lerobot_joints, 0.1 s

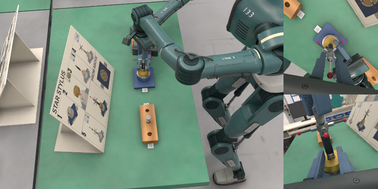R joints 40 34 -61 85 -43 37 -91, 492 2 70, 17 97 -15, 99 -17 0, 26. L joints 94 12 -92 79 -87 90 -84, 492 7 159, 0 0 -100, 49 -87 0, 22. Torso joints 423. Base. Camera 536 1061 1310, -2 -59 -80, -100 6 -2
{"right_j1.pos": 40.0, "right_j2.pos": 34.3, "right_j3.pos": -61.3, "right_j4.pos": 84.8, "right_j5.pos": -43.4, "right_j6.pos": 37.2, "right_j7.pos": -91.1, "right_grip.pos": 24, "left_j1.pos": 93.6, "left_j2.pos": 12.1, "left_j3.pos": -91.8, "left_j4.pos": 79.2, "left_j5.pos": -86.6, "left_j6.pos": 89.8, "left_j7.pos": -83.6, "left_grip.pos": 20, "t1.pos": 423.5, "forward.pos": 0.0, "left.pos": 0.0, "turn_left.pos": 0.0}

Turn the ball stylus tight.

{"right_j1.pos": 40.0, "right_j2.pos": 34.3, "right_j3.pos": -62.1, "right_j4.pos": 84.1, "right_j5.pos": -44.0, "right_j6.pos": 37.2, "right_j7.pos": -90.9, "right_grip.pos": 24, "left_j1.pos": 93.7, "left_j2.pos": 12.3, "left_j3.pos": -92.2, "left_j4.pos": 79.4, "left_j5.pos": -86.4, "left_j6.pos": 89.1, "left_j7.pos": -55.6, "left_grip.pos": 20, "t1.pos": 424.3, "forward.pos": 0.0, "left.pos": 0.0, "turn_left.pos": 0.0}
